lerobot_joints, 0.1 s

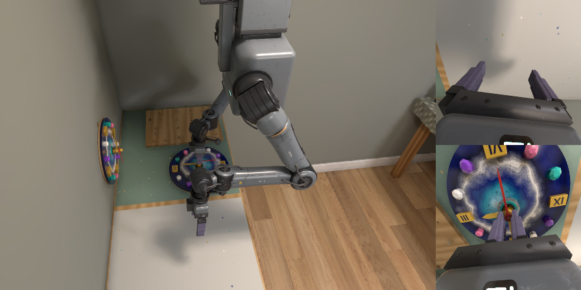R joints -14 20 -53 114 14 -90 43, 196 -52 75, 0 0 -100, 1 100 0, 17. L joints -37 10 6 135 11 -94 -6, 246 349 171, 9 18 -98, -7 98 18, 94. Torso joints 774. Base. Camera 296 986 1233, -13 -69 -71, -99 15 3
{"right_j1.pos": -14.0, "right_j2.pos": 20.0, "right_j3.pos": -53.3, "right_j4.pos": 114.3, "right_j5.pos": 13.7, "right_j6.pos": -89.9, "right_j7.pos": 43.0, "right_grip.pos": 18, "left_j1.pos": -36.6, "left_j2.pos": 9.9, "left_j3.pos": 5.8, "left_j4.pos": 134.8, "left_j5.pos": 11.3, "left_j6.pos": -93.6, "left_j7.pos": -5.6, "left_grip.pos": 100, "t1.pos": 773.6, "forward.pos": 0.0, "left.pos": 0.0, "turn_left.pos": 0.0}

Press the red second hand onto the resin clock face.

{"right_j1.pos": -14.2, "right_j2.pos": 19.9, "right_j3.pos": -53.1, "right_j4.pos": 113.8, "right_j5.pos": 13.7, "right_j6.pos": -89.5, "right_j7.pos": 42.9, "right_grip.pos": 0, "left_j1.pos": -36.6, "left_j2.pos": 9.9, "left_j3.pos": 5.8, "left_j4.pos": 134.8, "left_j5.pos": 11.3, "left_j6.pos": -93.6, "left_j7.pos": -5.7, "left_grip.pos": 100, "t1.pos": 773.7, "forward.pos": 0.1, "left.pos": 0.0, "turn_left.pos": 0.0}
